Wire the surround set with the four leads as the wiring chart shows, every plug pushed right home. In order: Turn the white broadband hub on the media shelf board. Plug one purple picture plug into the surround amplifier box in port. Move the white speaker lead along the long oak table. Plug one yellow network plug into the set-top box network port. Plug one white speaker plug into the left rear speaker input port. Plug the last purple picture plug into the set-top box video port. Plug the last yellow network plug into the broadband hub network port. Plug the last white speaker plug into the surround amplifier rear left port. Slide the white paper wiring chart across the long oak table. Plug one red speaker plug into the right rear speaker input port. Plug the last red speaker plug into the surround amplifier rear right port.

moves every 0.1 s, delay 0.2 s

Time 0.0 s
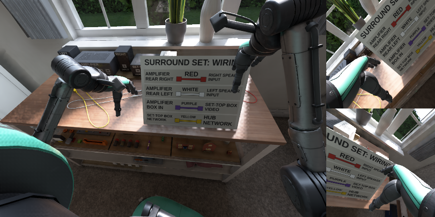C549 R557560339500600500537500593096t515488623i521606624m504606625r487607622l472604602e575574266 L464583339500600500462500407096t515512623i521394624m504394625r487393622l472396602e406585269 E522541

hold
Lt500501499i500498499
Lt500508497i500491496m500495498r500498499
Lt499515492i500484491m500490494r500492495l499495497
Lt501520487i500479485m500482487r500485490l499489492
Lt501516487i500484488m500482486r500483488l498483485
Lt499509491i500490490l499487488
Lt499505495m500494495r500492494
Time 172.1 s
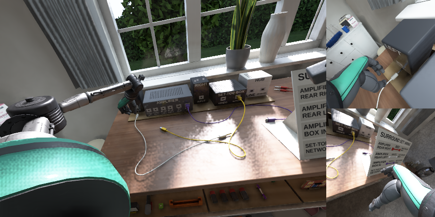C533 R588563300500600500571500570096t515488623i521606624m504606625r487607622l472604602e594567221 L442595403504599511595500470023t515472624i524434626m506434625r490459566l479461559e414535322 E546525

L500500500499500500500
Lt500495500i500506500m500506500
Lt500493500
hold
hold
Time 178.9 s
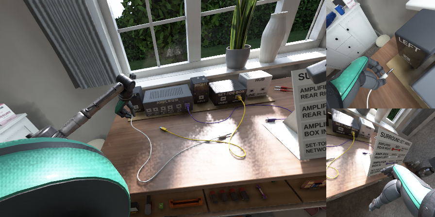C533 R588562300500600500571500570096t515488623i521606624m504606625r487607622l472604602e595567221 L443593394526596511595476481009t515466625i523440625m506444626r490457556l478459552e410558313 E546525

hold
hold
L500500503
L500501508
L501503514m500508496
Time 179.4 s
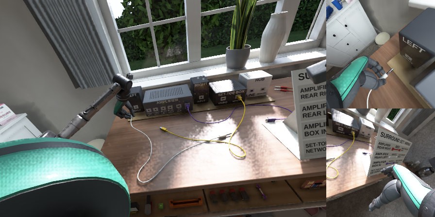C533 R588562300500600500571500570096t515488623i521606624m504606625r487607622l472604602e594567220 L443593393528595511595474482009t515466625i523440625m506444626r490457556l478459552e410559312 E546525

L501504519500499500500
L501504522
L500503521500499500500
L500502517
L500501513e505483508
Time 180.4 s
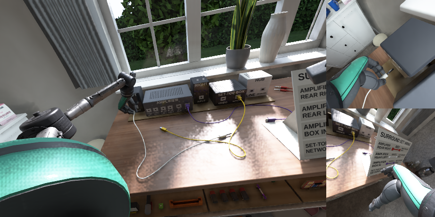C533 R588563300500600500571500570096t515488623i521606624m504606625r487607622l472604602e594567220 L444596408528595511595474484009t515466626i523440625m507444626r490457556l478459552e415545322 E546525

hold
L500499501501499500500
L501499503
L501499506
L501499507
L500500506
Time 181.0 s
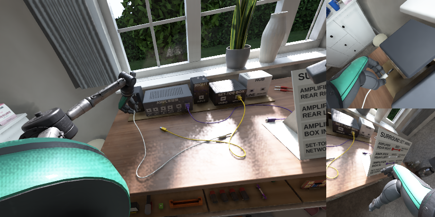C533 R588562300500600500571500570096t515488623i521606624m504606625r487607622l472604602e594567221 L444596409528595512595474484009t515466626i523440625m507444626r490457556l478459552e415546322 E546525

L500500504
hold
hold
L500499500500500500500
hold
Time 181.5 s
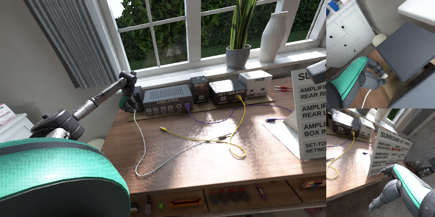C533 R588562300500600500571500570096t515488623i521606624m504606625r487607622l472604602e594567220 L444596411528595512595474484009t515466626i523440625m507444626r490457556l478459552e418549324 E546525

hold
L500500502
L500500504
L500500504
L500499503
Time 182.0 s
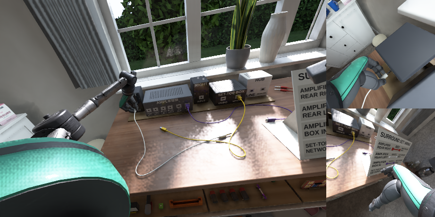C533 R588562300500600500571500570096t515488623i521606624m504606625r487607622l472604602e594567221 L444596412528595512595474484009t515466626i523440625m507444626r490457556l478459552e419549324 E546525

L500499502
hold
hold
Lt501490497i500502499m499507496
L501501501t501491497m499506497r500501501l500500501
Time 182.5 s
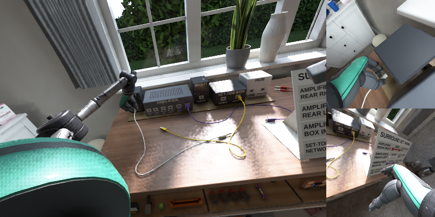C533 R588562300500600500571500570096t515488623i521606624m504606625r487607622l472604602e594567221 L444596413528595511595474484009t514467626i523441625m507444626r490457556l478459552e420550325 E546525

L501502501t501492498i500501500m500505498r500501502
Li500501500r500501503l501501502
L501502501t501493498i500501500m500504498r500501503l501501503
Lr500501503
Lt501493499l500501502
Li500501500r500500502
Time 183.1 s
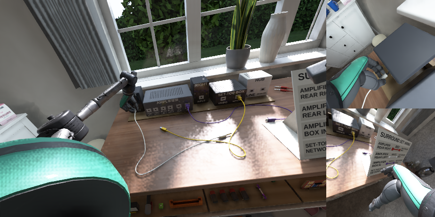C533 R588562300500600500571500570096t515488623i521606624m504606625r487607622l472604602e595568221 L444597413528595512595474484010t514467625i524440625m507444626r490459560l479460554e420551325 E546525

Lt501494499m500504499l500500502
hold
Lt501491497i500503499m499507497r500500501
L500502503t503480493i499509497m499513494l501500500
L500502507t505466485i497516494m498519489r500500498l500500498
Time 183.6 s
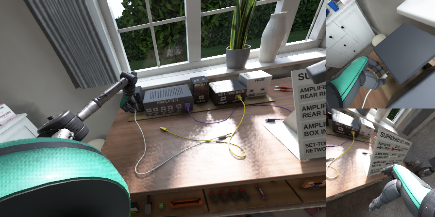C533 R588562300500600500571500570096t515488623i521606624m504606625r487607622l472604602e594568221 L444597413528595512595474484010t514466625i524439626m507443626r490459563l478460557e420551325 E546525

L501501510500500500500t507458478i497519491m498522486r500500497
L501501511i497518492l500500498
L502502512t507458478r500500497l501499498
L502503510i496516493l501499498
L502503509t508457477i497517493m498520489r500499497l500499498
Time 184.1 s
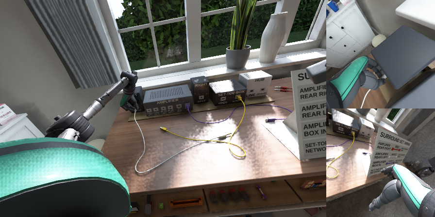C533 R588562300500600501571500570096t515488623i521606624m504606625r487607622l472604602e595568221 L444597416527596511595474485006t513465625i523443624m506445625r490459560l479460554e425553327 E546525

hold
Ll500499498
Lr499499499
Lt508460479i499515493m498518489r499499499
L502503503t506467485i500511495m498515492r500499499l500500499
L501502501t505475491i500507497m499511495r500499499
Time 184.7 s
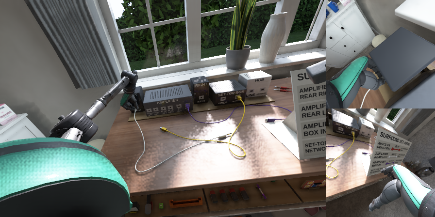C533 R588562300500600501571500570096t515488623i521606624m504606625r487607622l472604602e595568221 L444596417527596511596474485006t512465625i521443625m507445625r490458557l478458551e426553328 E546525

L501502499500498500500t504482494i500505498m501508496
L501502498499495500500t504485496i500503499m501507497
L501503499498494499500t503488497i500502500m500506498
L502503499498492499500t502490497i500502500m499506498r500500501l500500501
L502503498498492500500t502491498i500501500m500505498r500501502l501501502
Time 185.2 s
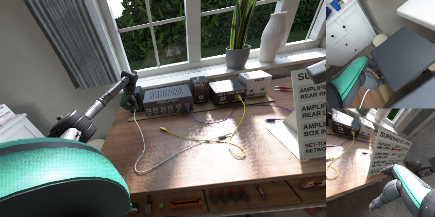C533 R588562300500600500571500570096t515488623i521606624m504606625r487607622l472604602e594568221 L444596416527596512596474489008t513466625i523441625m507443626r490457556l478458551e425553327 E546525

L502503498498493500500t502492498r500501503l501501503
L502503498498495500500t502493498r500501503l501501503
Li500500499m499505498r500501503
Lt501494498r500501503l500501502
Lt501494499l500501502
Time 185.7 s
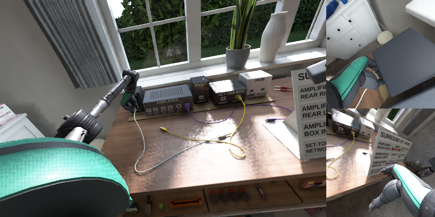C533 R588562300500600500571500570096t515488623i521606624m504606625r487607622l472604602e594567221 L444596415526596512597474501009t514466625i523441625m507442626r490458560l479460554e429554329 E546525

Lt501491498i500502500m499508497r500501502
Lt502479493i499508498m499514494r500500501
L501503500t504466485i498514495m498520490r500500499l501499499
L501503501t505458478i497518492m497524486r500500497l501499498
L501503502r500500497l501499498
L501503503i496516493m497524486r500500497l500499498
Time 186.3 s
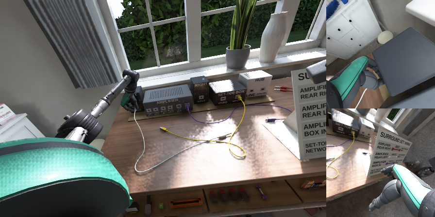C533 R588562300500600500571500570096t515488623i521606624m504606625r487607622l472604602e594567221 L444596415526596512597474501007t514465625i524443625m508442626r490459562l478460556e429554329 E546525

L501504504r500499497l500500498
L501504504t507460478l500500498
L501504504
L502503505r500499499l500499499
L501503506
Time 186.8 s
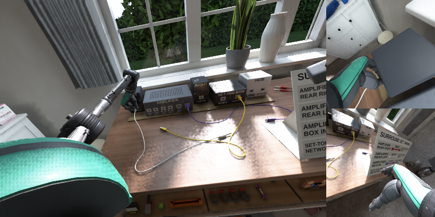C533 R588562300500600501571500570096t515488623i521606624m504606625r487607622l472604602e594568221 L444596416526596512597474501006t512464625i522443624m507442626r490458557l479459552e431554330 E546525

L501503506
L500502506
L500503506
L500503506
Lm498525485r499499499
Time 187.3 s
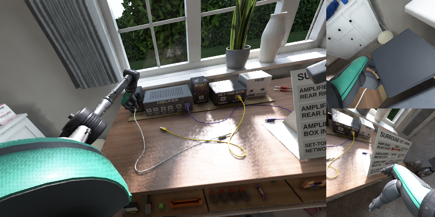C533 R588562300500600501571500570096t515488623i521606624m504606625r487607622l472604602e594568221 L444596417526596511597474501005t512463625i522443624m507442626r490458557l478458551e433554331 E546525

L501503505
hold
hold
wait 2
L501503505
L501503506
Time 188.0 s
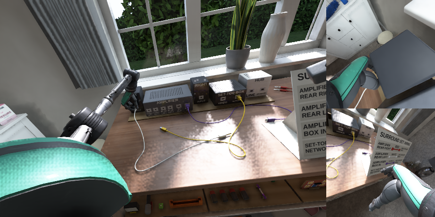C533 R588562300500600501571500570096t515488623i521606624m504606625r487607622l472604602e594568221 L444596418526596511597474501005t512463624i522443624m506442626r490457556l478458551e433554331 E546525

L501503506
L501503506
L501503506
hold
hold
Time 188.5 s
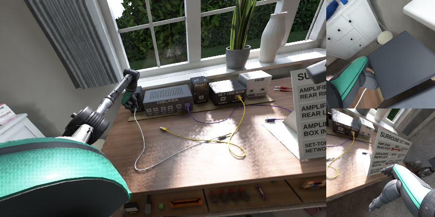C533 R588562300500600501571500570096t515488623i521606624m504606625r487607622l472604602e594568221 L444596419526596511597474501005t512463624i522443624m506442626r490457556l478458551e434554332 E546525

Lm498526484
hold
L501503504
L501503505
hold
L501503506
L501503507
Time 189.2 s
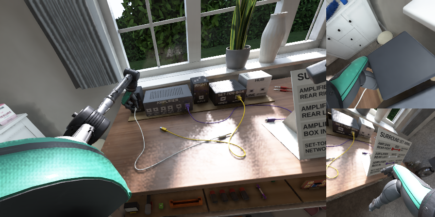C533 R588562300500600501571500570096t515488623i521606624m504606625r487607622l472604602e594568221 L444596419526596511597474501005t512463625i522443624m507442626r490457556l478458551e435554332 E546525

L501503507t509459478m498523488
L501503508
hold
hold
L501503505
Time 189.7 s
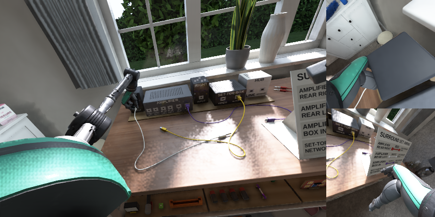C533 R588562300500600501571500570096t515488623i521606624m504606625r487607622l472604602e594568221 L444596420526596511597474502005t510463624i521443624m505442627r490457556l478458551e436554333 E546525

L501502503
L500501501
L500501498
L500500498
L500500498t506468486i499512495m499518491
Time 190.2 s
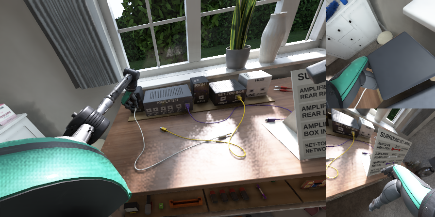C533 R588562300500600500571500570096t515488623i521606624m504606625r487607622l472604602e594568221 L444596419526596511597474501005t512463624i522443624m505442627r490457556l478458551e435554332 E546525

Lt501489496i500504498m500506497
Lt499500500i500499500m502500500
Lt500501500m504498500
Lt499501500i499498500m501498500
Lt499500499
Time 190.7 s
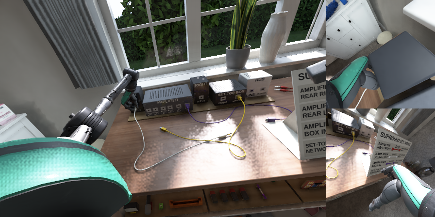C533 R588562300500600500571500570096t515488623i521606624m504606625r487607622l472604602e594567221 L444596418526596512597474501010t512466625i522441625m505440627r490457556l478458551e433554331 E546525

Lt499501499i500498500m500498500
Lt501507499i501493500m500494499r500501502l500501502
Lt502507500i501494501m500495499r500502506l500501503
Lt502504500i501497501m501498499r500501504
L500499500t502501500m501500499r501503504l501501505
L499496500i501501500r500502504
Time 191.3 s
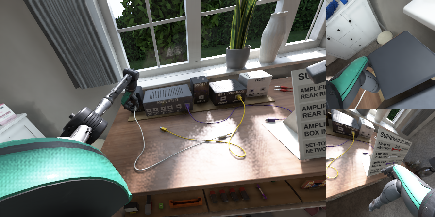C533 R588562300500600500571500570096t515488623i521606624m504606625r487607622l472604602e594567221 L444596418526596512597474501023t514472624i523434625m506434626r490459561l478459554e433554331 E546525

L498492498t501500500i501500500l500500503
L497488493r500500502l500500502
L496486486r500499502
L497487477
L498490472l501501501e466483485
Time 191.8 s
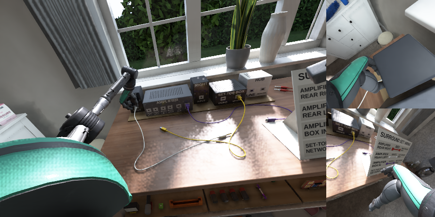C533 R588562300500600500571500570096t515488623i521606624m504606625r487607622l472604602e594567220 L443592416526596512597474501022t515472624i524435625m506435625r490461565l478460559e431553330 E546525

L499493477e471478486
L500494484e480477490
L498496488e485471494
L501496490500501499500e488456494
L505495491500503500500e496432495
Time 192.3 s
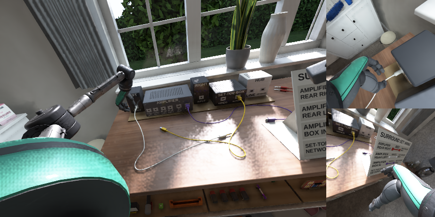C533 R588562300500600500571500570096t515488623i521606624m504606625r487607622l472604602e594567221 L442589405525596512597474501022t515472624i524435625m506435625r490460566l479461560e417545324 E546525

L502494487500501500500e509415494
L503494478499500499500e510429490
L499491472e499457483
L497492474499499499500e493476483
L497495480
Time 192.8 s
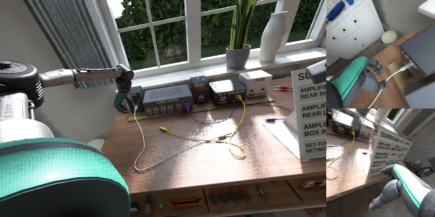C533 R588563300500600500571500570096t515488623i521606624m504606625r487607622l472604602e594567220 L443587397526596512597474500022t515472624i524435625m506435625r490460566l479461560e416512320 E546525

L498498489
hold
hold
hold
hold
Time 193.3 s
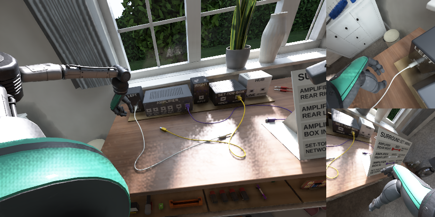C533 R588563300500600500571500570096t515488623i521606624m504606625r487607622l472604602e595567220 L442585390526596511596474501022t515472624i524435625m506435625r490460566l479461560e414505315 E546525

L499498501502502500500
L497496505505506501500
L495493509509512502500e494494490
L494490512513518503500e490492484
L494487511516524503500e487490478
L496486507518528503500e484489472
